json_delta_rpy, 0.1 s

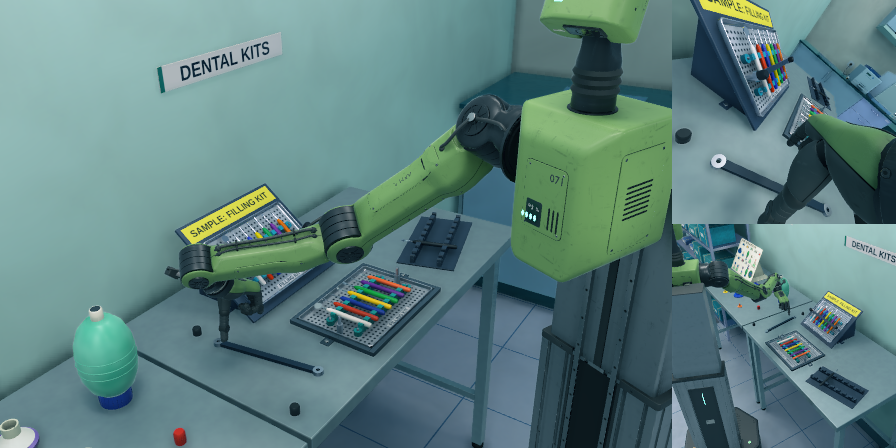R 417 -523 90, -3 3 -100, -91 -41 1, 69, tips 15 -10 124, 15 104 124, 7 44 74, -10 40 66. Base. Camera 838 611 917, -45 -77 -45, -85 52 -4

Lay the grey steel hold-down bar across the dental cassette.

{"arm": {"position": {"x": -2.6, "y": 2.6, "z": -4.0}, "rotation": {"roll": -0.1, "pitch": -0.5, "yaw": 1.6}, "grip": 0.49, "thumb": {"thumb_x": 0.1, "thumb_y": 0.9, "thumb_z": -1.5}, "index": {"index_x": 0.0, "index_y": -1.2, "index_z": -2.3}}}
